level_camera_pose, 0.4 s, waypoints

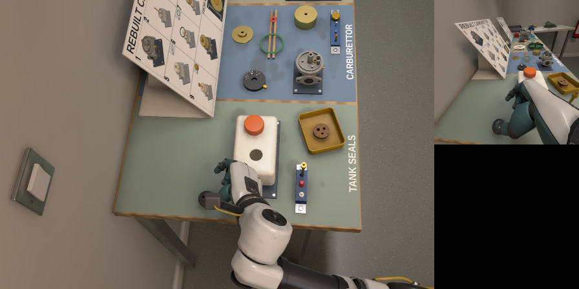R -108 868 317, -63 75 20, 30 -1 96, 30, tips 15 15 124, 15 78 125, 7 44 74, -10 40 66, -21 39 60. Base. Camera 1815, -11 90 42, 99 12 0
R473717329437575520530499596030t500500500i500500500m500500500r500500500l500500500 B500500500

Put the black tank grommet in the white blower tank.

R468733327436575518527500596030t500501500
